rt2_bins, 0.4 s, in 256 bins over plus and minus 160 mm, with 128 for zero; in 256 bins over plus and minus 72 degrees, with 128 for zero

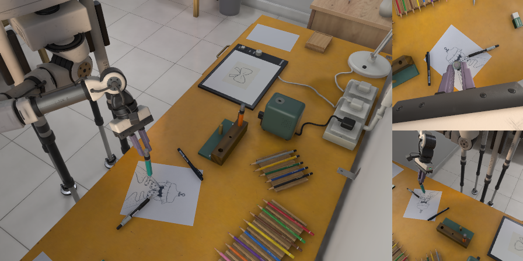R 635 16 1047, 47 2 -88, 4 -100 0, 15. Base. Camera 1197 -262 1825, -50 43 -75, 64 77 1

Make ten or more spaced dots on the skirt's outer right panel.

0 143 199 133 127 128 145 241 128 128 128
